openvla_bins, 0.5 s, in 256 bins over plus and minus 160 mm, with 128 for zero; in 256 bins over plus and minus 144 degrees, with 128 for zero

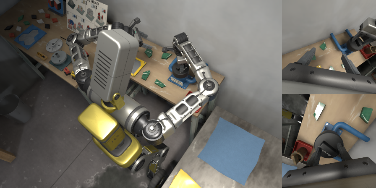R 226 -160 1263, 15 50 85, -6 -86 51, 52. L 38 -302 1280, 76 16 63, 26 82 -52, 85. Base. Camera 1171, -15 -50 -85

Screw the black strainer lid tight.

128 128 128 125 119 113 0 128 128 128 128 128 128 197 128 128 128
